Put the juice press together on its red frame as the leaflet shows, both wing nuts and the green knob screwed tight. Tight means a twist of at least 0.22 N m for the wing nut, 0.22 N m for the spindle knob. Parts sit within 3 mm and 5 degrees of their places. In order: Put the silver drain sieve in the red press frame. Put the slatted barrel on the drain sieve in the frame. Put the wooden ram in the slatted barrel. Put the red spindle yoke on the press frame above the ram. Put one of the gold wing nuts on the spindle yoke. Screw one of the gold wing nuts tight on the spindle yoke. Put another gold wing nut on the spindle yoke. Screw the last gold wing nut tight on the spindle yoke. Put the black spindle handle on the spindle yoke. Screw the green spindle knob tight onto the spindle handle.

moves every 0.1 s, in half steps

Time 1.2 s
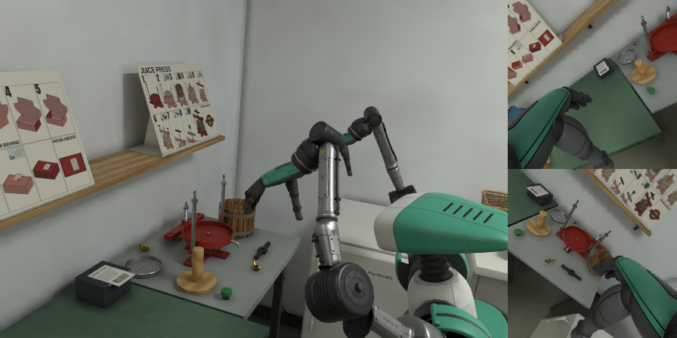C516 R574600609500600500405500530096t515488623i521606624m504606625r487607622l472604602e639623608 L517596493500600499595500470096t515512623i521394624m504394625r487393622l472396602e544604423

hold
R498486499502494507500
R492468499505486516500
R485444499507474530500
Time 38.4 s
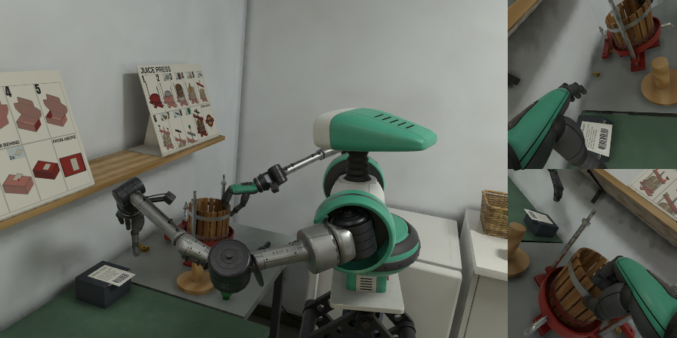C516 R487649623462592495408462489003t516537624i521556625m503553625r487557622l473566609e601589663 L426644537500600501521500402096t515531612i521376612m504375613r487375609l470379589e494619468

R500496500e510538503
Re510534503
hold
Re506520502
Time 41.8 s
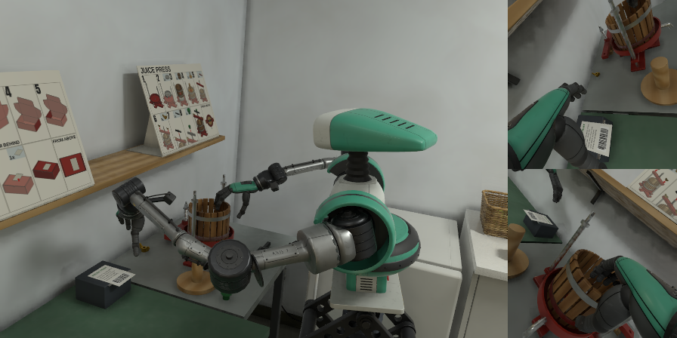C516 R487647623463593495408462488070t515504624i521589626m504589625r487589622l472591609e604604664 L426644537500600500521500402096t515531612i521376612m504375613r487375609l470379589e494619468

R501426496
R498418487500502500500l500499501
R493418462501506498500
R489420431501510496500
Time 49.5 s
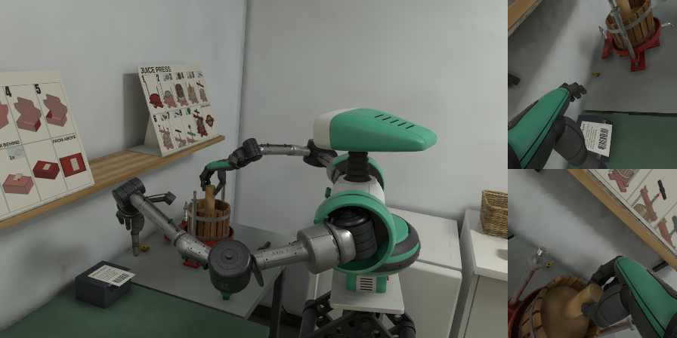C516 R469631623480598508410478538028t514525624i519567626m504569626r488560622l473588610e568599663 L426644537500600500521500402096t515531612i521376612m504375613r487375609l470379589e494619468

R503554499
R502538501
R500516500
hold
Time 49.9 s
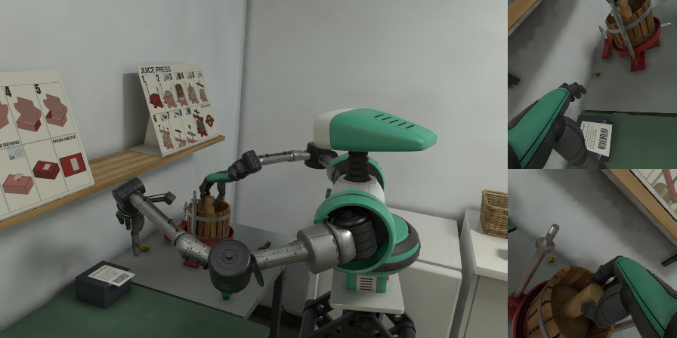C516 R469640623479597508410478538028t514525624i519567626m504569626r488560622l473588610e569602663 L426644537500600500521500402096t515531612i521376612m504375613r487375609l470379589e494619468

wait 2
R500498500
R500500500
R500504500
R500508500t505541481m501484493
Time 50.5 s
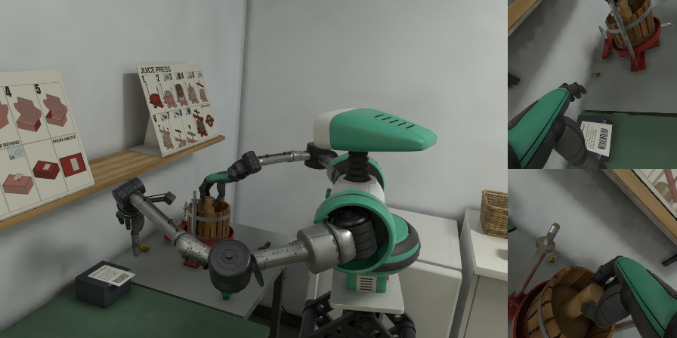C516 R469640623479597509410478538028t514525624i519567626m504569626r488560622l473588610e569602663 L426644537500600500521500402096t515531612i521376612m504375613r487375609l470379589e494619468

hold
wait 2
Rt502522493i501486496m500492497
Rt499500500i500499500m500499500
Rt500499500i500501500m500501500r500501500l500501500
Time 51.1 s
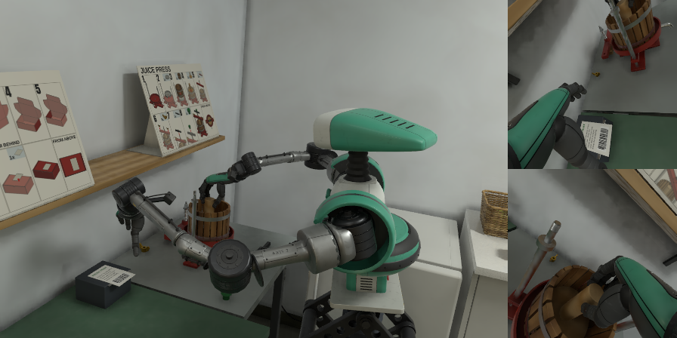C516 R469641623479597509410478538029t514524624i520568626m503569626r488560622l473588610e569602663 L426644537500600500521500402096t515531612i521376612m504375613r487375609l470379589e494619468

Rt500499500i499502500m500502500r500502500l500502499
Rt500499500i499502500m500502500r500503500l500503499
Rt500498500i499502500m500502500r500504500
Rt501492500i500508500m500507500r500508500l500509497
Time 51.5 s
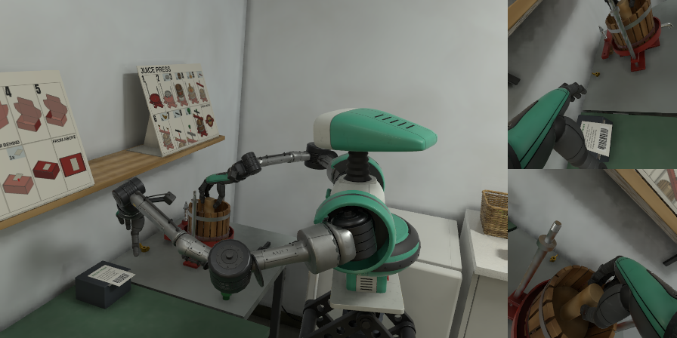C516 R469641623479597509410478538034t514522624i519570626m503572626r488563622l473589609e569602663 L426644537500600500521500402096t515531612i521376612m504375613r487375609l470379589e494619468

Rt501489500i501512500m501512500r500513500l499512495
Rt501486500i502515499m501516499r500519500l500510495
Rt500489500i502512499l500508496
Rt500493500m500506499r500513499l500506497
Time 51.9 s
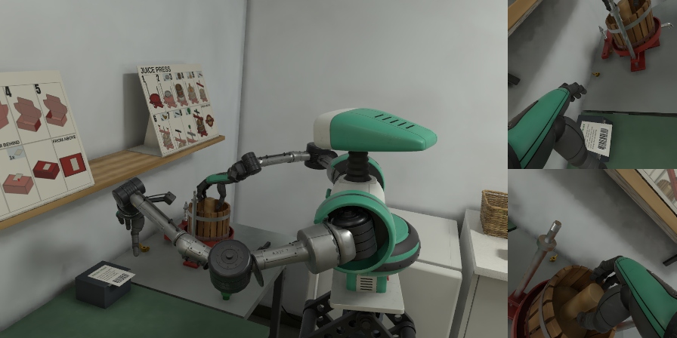C516 R469641623479597509410478538063t515508624i520586625m504587625r488581622l473598605e569602663 L426644537500600500521500402096t515531612i521376612m504375613r487375609l470379589e494619468

Rm500501500l499506497
hold
Rr500502500l500501500
Rl500498501
Rl500497502
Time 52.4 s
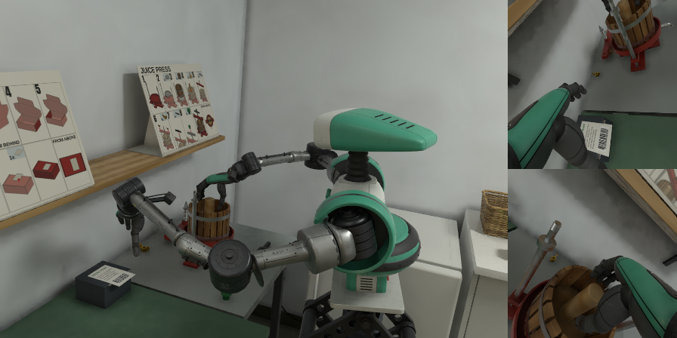C516 R469641623479597509410478538068t515505624i521588625m504588625r488589621l472603603e569602663 L426644537500600500521500402096t515531612i521376612m504375613r487375609l470379589e494619468

R500484500l500497502
R500458500l500497502
R503428503498500499500l500497502
R510408508496498499500l500497502
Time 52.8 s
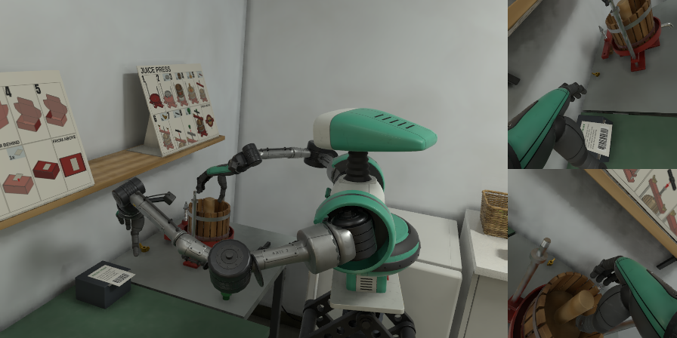C516 R469631623480598508410478538068t515505624i521588625m504588625r488589621l472599605e569600663 L426644537500600500521500402096t515531612i521376612m504375613r487375609l470379589e494619468

R527398521490498499500l500496502
R548394541484498499500l500497501
R564406563478496497500l501497501
R569426586476492496500l501497501
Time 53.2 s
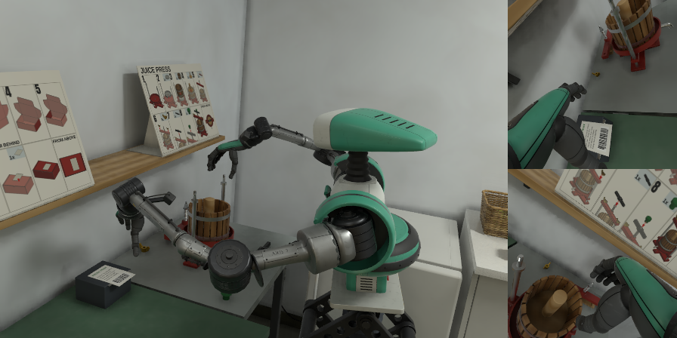C516 R480612632481598495409484538068t515505624i521589625m504588625r488589621l472594607e579597665 L426644536500600501521501402096t515531612i521376612m504375613r487375609l470379589e494619468

R562456600476492496500l500496502
R551488609478496497500l500496502
R533520610480502498500l500498501
R516546606484506499500
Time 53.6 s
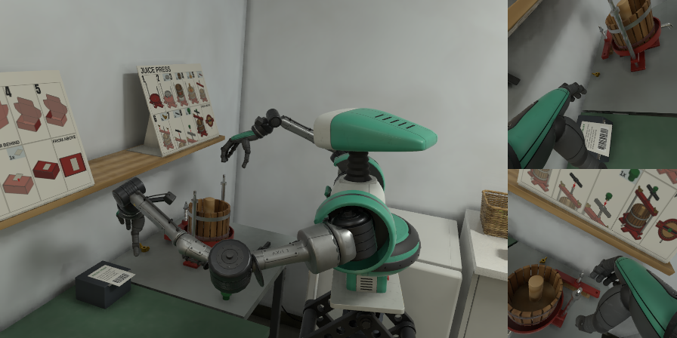C516 R489611653482596480408491538068t515505624i521589625m504588625r488589621l472591609e596600665 L426644537500600501521500402096t515531612i521376612m504375613r487375609l470379589e494619468

R492570594485508499500
R466586579485506499500
R440596560488502498500
R421600543490498499500
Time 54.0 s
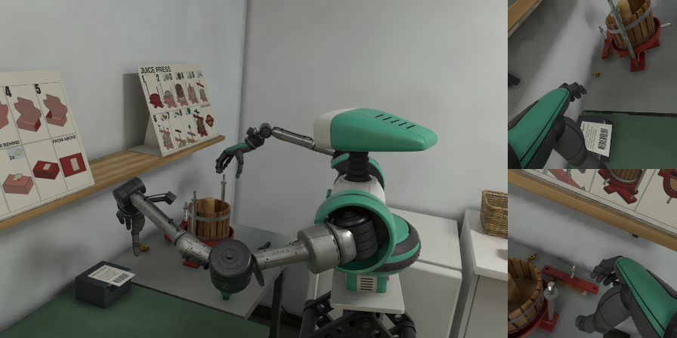C516 R481628668483594471409496541068t515505624i521589625m504588625r488589621l472591609e596602665 L426644537500600500521500402096t515531612i521376612m504375613r487375609l470379589e494619468

R410602531490496499500e420504505
R405600521492496499500
R402596516493494502500
R402600510494494500500
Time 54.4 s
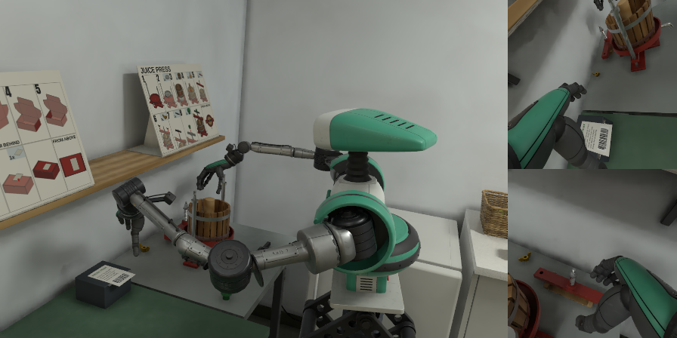C516 R462648672485592464407499537068t515505624i521589625m504588625r488589621l472591609e578604665 L426644537500600500521500402096t515531612i521376612m504375613r487375609l470379589e494619468

R408600506496496501500
R414602499496496501500
R434592491
R459572483497498501500
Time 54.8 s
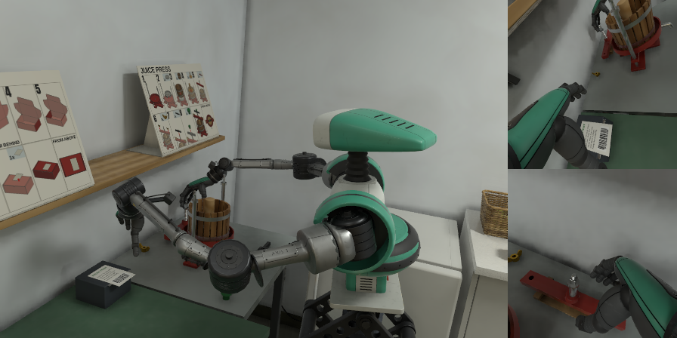C516 R447668672486591460406501534068t515505624i521589625m504588625r488589621l472591609e557612658 L426645537500600500521500402096t515531612i521376612m504375613r487375609l470379589e494619468

R483544482
R496520488
R499504496
hold
hold
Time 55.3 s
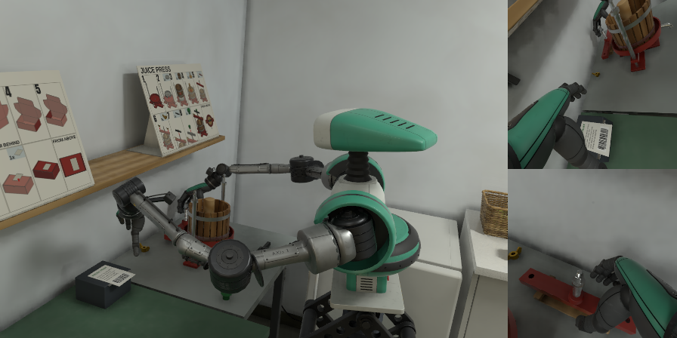C516 R445672671486590460406500534068t515505624i521589625m504588625r488589621l472591609e554615657 L426644537500600500521500402096t515531612i521376612m504375613r487375609l470379589e494619468

hold
R494520487502500501500t500503500i500496500m500497500r500497500l500497501
R489542475t500505500i500494500m500495500r500495500l500495501
R488554471t500505500i500494500m500495500r500495500e485514489
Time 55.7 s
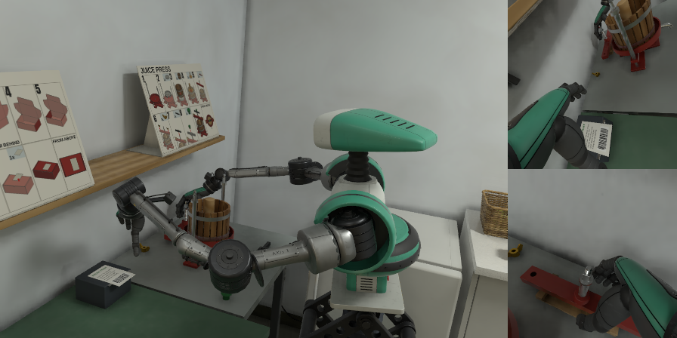C516 R444677667486591460406500534061t515508624i521584625m504585625r488586621l473587610e553616656 L426644537500600500521500402096t515531612i521376612m504375613r487375609l470379589e494619468

R492546479500502500500t500505500i500494500m500495500r500495500l500497500
R496526488t500505500i500495500m500495500r500495500l500497499
R500512494i500495500m500495500r500495500
Rt500504500i500495500m500495500r500495500l500497500
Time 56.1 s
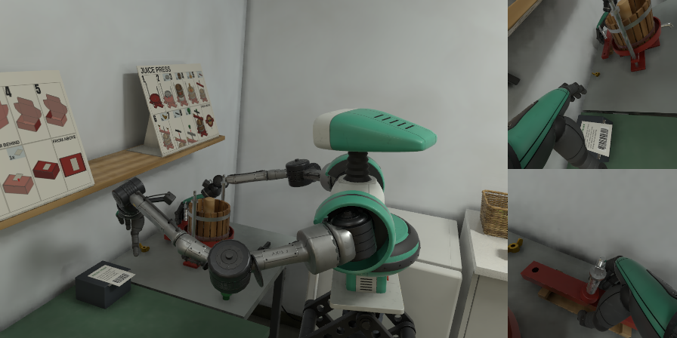C516 R443682665485591460406500535050t515513624i521578625m504579625r488580622l473583609e552618654 L426644537500600500521500402096t515531612i521376612m504375613r487375609l470379589e494620468

Rt500504500i500495500m500495500r500495500l500495500
Rt500504500i500496500m500495500r500495500l500494500
Rt500504500i500496500m500495500r500495500
Rt500504500i500496500m500495500r500495500l500495500
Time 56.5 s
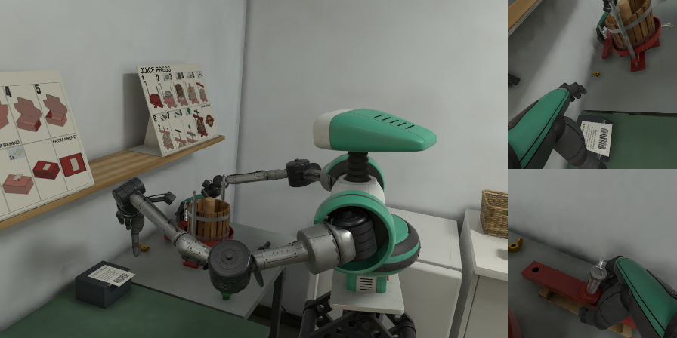C516 R443682665485591461406500535040t515518624i521573625m504573625r488574622l473577609e552618654 L426644537500600500521500402096t515531612i521376612m504375613r487375609l470379589e494620468

Rt500504500i500496500m500495500r500495500l500495500
Rt500504500i500496500m500495500r500495500l500495500
Rt500504500i500501500m500495500r500495500l500495500
Rt500504500m499500500r500495500l500495500
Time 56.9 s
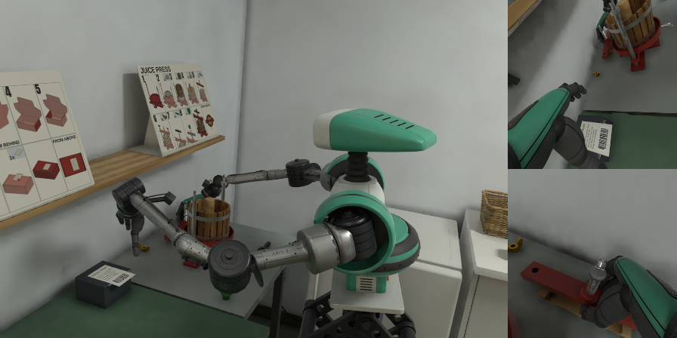C516 R443682665485591461406500535033t515522624i521571625m504569626r488568622l472571609e552618654 L426644537500600500521500402096t515531612i521376612m504375613r487375609l470379589e494620468

Rt500504500r499500500l500495500
Rt500507499i500496500m500497499r500499500
Rt502524493i500487497m501491497r500496499
Rt504538484i500479494m501487495r501494498l500498500
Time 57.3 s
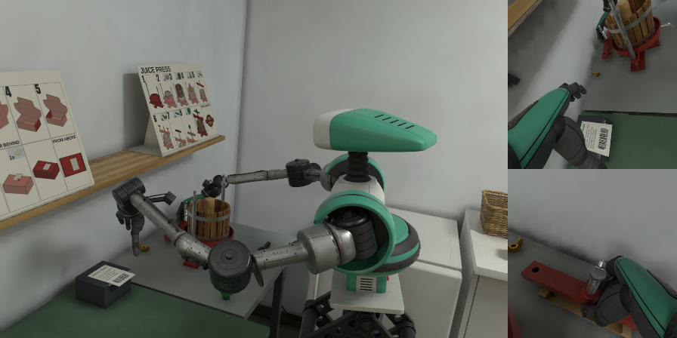C516 R443682665485591461406500535029t515525624i521569625m504569625r487568622l472567609e552618654 L426644537500600500521500402096t515531612i521376612m504375613r487375609l470379589e494620468

Rt505542480i499478492m500486494r501493498l500497500
R502494501t505542480i499477492m500485495r501493498
R500478500l501496499
R501456503
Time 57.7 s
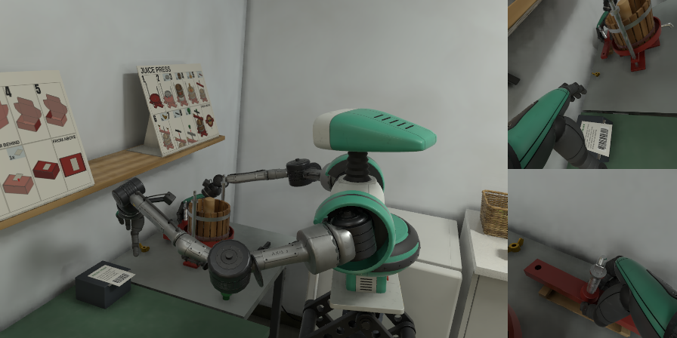C516 R443681665486591461406500535027t517526624i520569625m503568625r488567621l472565609e552618655 L426645537500600500521500402096t515531612i521376612m504375613r487375609l470379589e494620468

R510428503500506500500i500476492
R525410506500512500500
R544402508500518500500
R556404510499522502500
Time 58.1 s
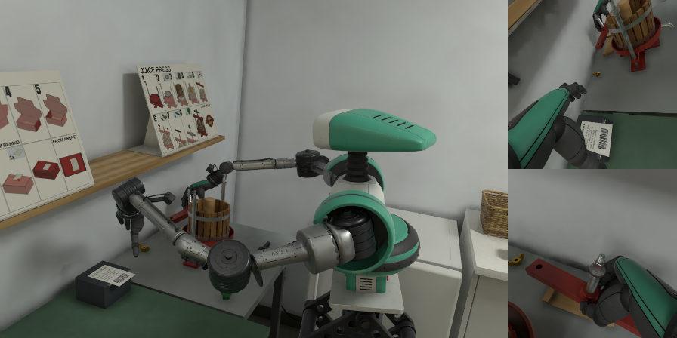C516 R449664667482591462410500543027t518527624i521570625m503568626r488566621l473564609e561610660 L426644537500600500521500402096t515531612i521376612m504375613r487375609l470379589e494619468

R563410512500524500500
R567414514500526500500t501541480m501485494l500499500
R567414514500528500500
R568414512500526500500
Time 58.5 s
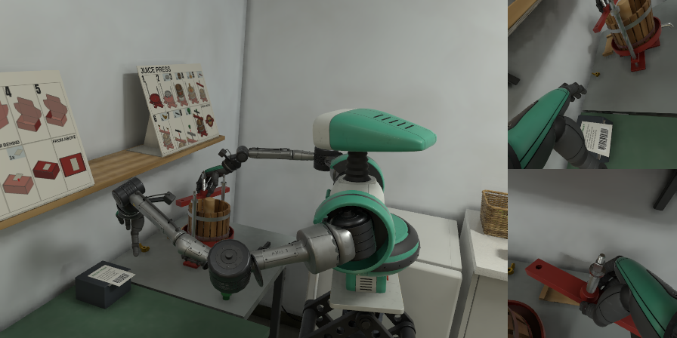C516 R462648670475591467420500560027t517526624i521570625m503568625r488566621l473565609e578604665 L426644537500600500521500402096t515531612i521376612m504375613r487375609l470379589e494620468

R567410507500524500500
R566410505498522499500
R560404497498516499500
R552402488500508500500
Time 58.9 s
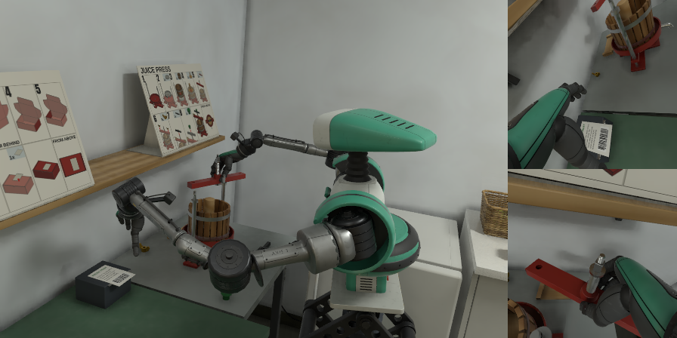C516 R475631670470591470429500571027t517526624i521569625m503568625r488566621l472565609e590602666 L426644537500600500521500402096t515531612i521376612m504375613r487375609l470379589e494620468

R543400472500498500500
R535402459500492500500t500541480l501499500
R528406442501488498500
R522414432501484498500
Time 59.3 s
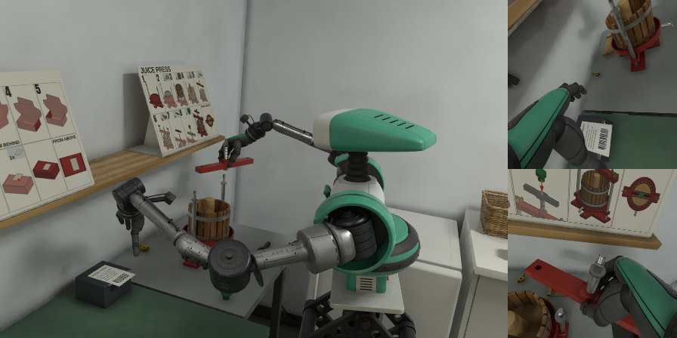C516 R481613661472591470426499568027t517526624i521569625m503568625r488567621l473565609e594600666 L426644537500600500521500402096t515531612i521376612m504375613r487375609l470379589e494620468

R513426420498480499500
R503438413498478499500e475482498
R485460405500476500500e463478496
R468478405500472500500e453476497
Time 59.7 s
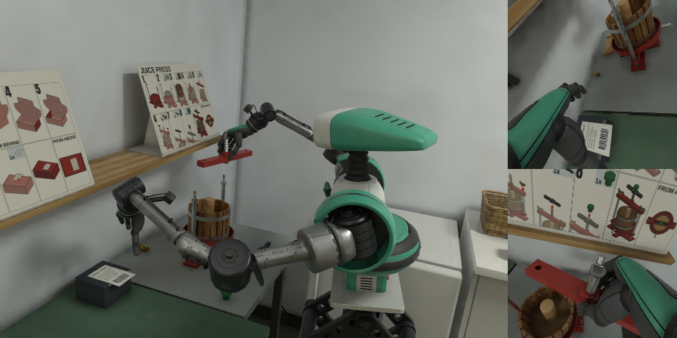C516 R481603643476591466417499556027t516526624i521569625m503568625r488567621l473565609e589597665 L426644537500600500521500402096t515531612i521376612m504375613r487375609l470379589e494619468

R454502409501470498500e447480495
R450514416498470499500
R454532428498474499500t500541480
R464542442499480502500
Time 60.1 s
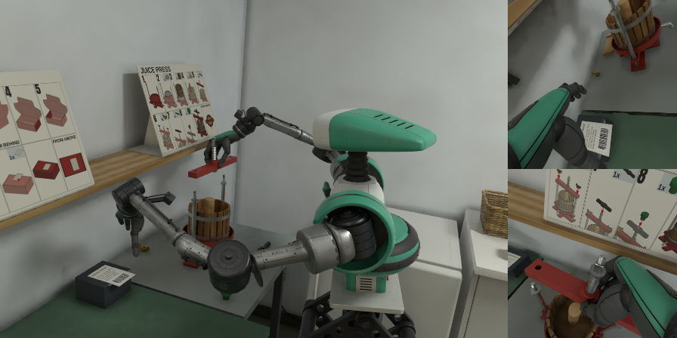C516 R471608627485591461408501538027t516526624i521569625m503568625r488567621l473565609e578594664 L426645537500600500521500402096t515531612i521376612m504375613r487375609l470379589e494619468

R480544466499488502500
R492538485
R501520498
R502504501
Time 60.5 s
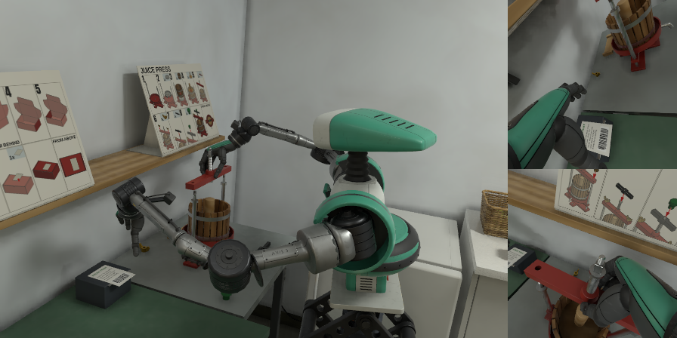C516 R469615624485591461406500535027t516526624i521569625m503568625r488567621l473565609e576596664 L426644537500600500521500402096t515531612i521376612m504375613r487375609l470379589e494619468

R502496501500500500500
hold
R503496499500498500500
R504498501499492504500
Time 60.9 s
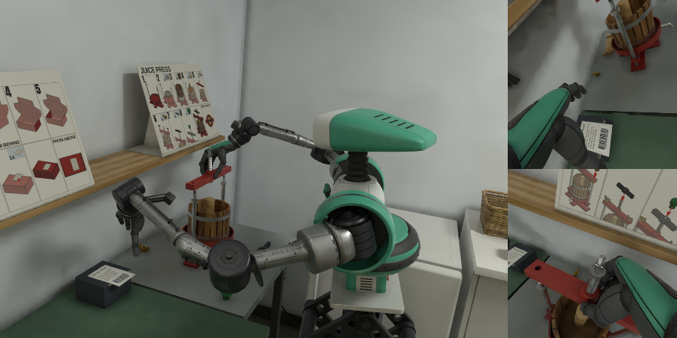C516 R469615624486591460406500534027t516526624i521569625m503568625r488567621l473565609e576596664 L426644537500600500521500402096t515531612i521376612m504375613r487375609l470379589e494619468

R505502504498488508500t499541480
hold
R504496501499496504500
hold
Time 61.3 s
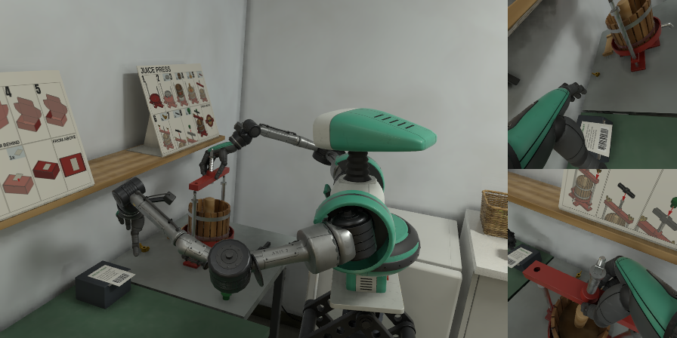C516 R469616624485590459404497529027t515526624i521569625m503568625r488567621l473566609e578597665 L426644537500600500521500402096t515531612i521376612m504375613r487375609l470379589e494619468

hold
hold
hold
R502498501501502498500
R503502499501506498500
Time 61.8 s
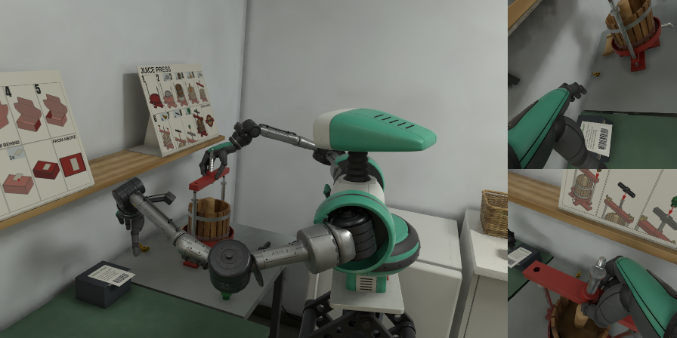C516 R469616624485590459405498530027t515526624i521569625m503568625r488567621l473566609e578597665 L426644537500600500521500402096t515531612i521376612m504375613r487375609l470379589e494619468

R503504499501508498500
R504506499
R504506501
R503508499
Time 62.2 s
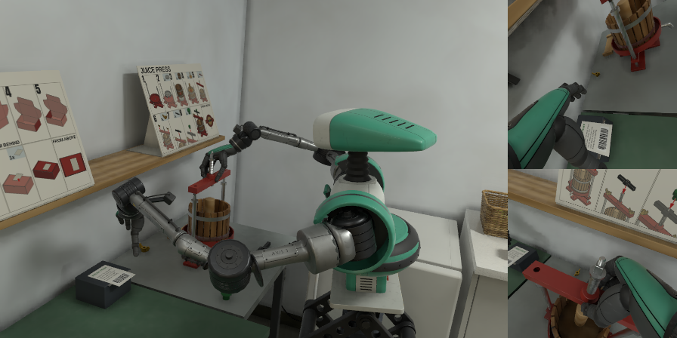C516 R470619624485590460405498532027t515526624i521569625m503568625r488567621l473566609e578597665 L426644537500600500521500402096t515531612i521376612m504375613r487375609l470379589e494619468

R500506500
R502506501
R502504501
R503506499
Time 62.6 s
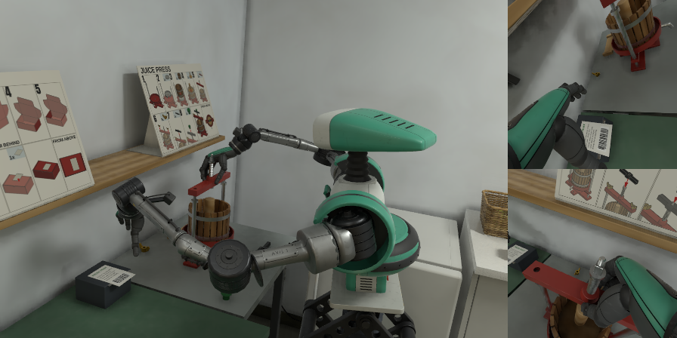C516 R469621624485590459405498532027t515526624i521569625m503568625r488567621l473566609e579598665 L426644537500600500521500402096t515531612i521376612m504375613r487375609l470379589e494619468

R503506499
R503506499
R503506499
R503506499
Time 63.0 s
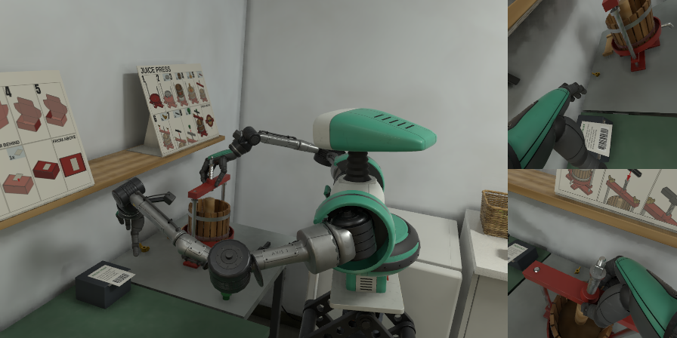C516 R470623624485590460405498532027t515526624i521569625m503568625r488567621l473566609e579598665 L426644537500600500521500402096t515531612i521376612m504375613r487375609l470379589e494619468

R502504501t502542480r500495499l500498500
R502504501
R502506501
R503506499
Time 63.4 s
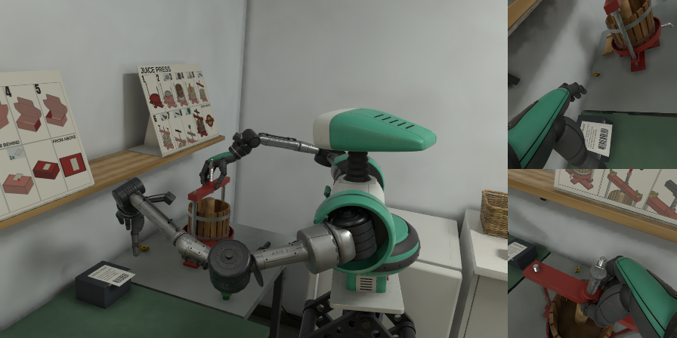C516 R470626624485590460405498532027t515526624i521569625m503568625r487567622l472566609e580599665 L426644537500600500521500402096t515531612i521376612m504375613r487375609l470379589e494619468

R503504499
hold
Rt502541481r500494499l500497499
hold
hold
R502496501
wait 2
